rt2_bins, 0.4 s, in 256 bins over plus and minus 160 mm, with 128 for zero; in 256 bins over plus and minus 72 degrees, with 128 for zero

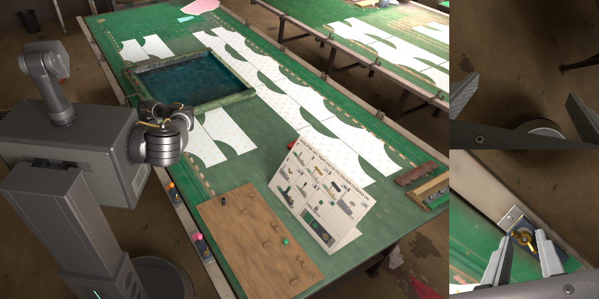R 507 -12 822, 0 0 -100, -5 100 0, 30. L 429 427 894, 50 -18 -85, 0 -98 21, 110. Base. Camera -552 -537 1960, 71 11 -70, 15 -99 -1

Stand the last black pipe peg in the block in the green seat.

0 114 102 169 128 127 134 180 128 128 128 128 128 128 0 128 128 128
